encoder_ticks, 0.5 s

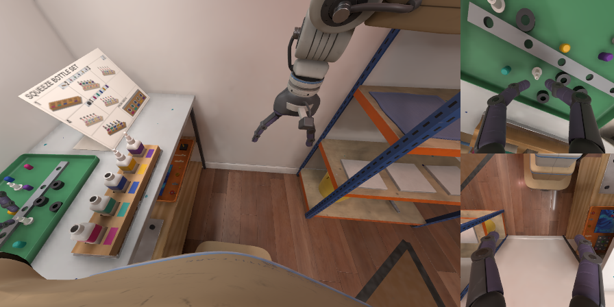R joints 121 5 -103 84 -84 30 77, 397 -99 1067, 0 0 -100, 0 100 0, 126, tips 0 -74 146, 0 74 147. L joints 114 40 104 91 61 17 -9, 158 667 910, 0 -1 -100, 83 56 -1, 25, tips 0 21 146, 0 -20 147. Torso joints 515. Base. Camera 94 12 1377, 61 6 -79, 11 -99 0
3423,2106,881,3003,1095,2395,2927,126,0,-74,146,0,74,147,3344,2504,3236,3079,2737,2244,1949,25,0,21,146,0,-20,147,515,0,0,2048

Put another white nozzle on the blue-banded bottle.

3423,2105,881,3003,1095,2395,2927,126,0,-74,146,0,74,147,3341,2510,3238,3074,2733,2241,1953,25,0,21,147,0,-20,147,515,0,0,2048
